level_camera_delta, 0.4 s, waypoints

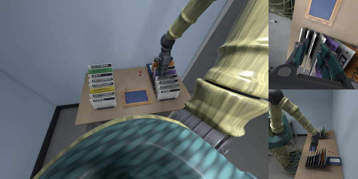R 216 511 524, 4 97 -24, -16 25 96, 36. Base. Head -30 54. Camera 1476, 0 81 59, 100 0 0

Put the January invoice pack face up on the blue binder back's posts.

R500505498501500500477 B500500500
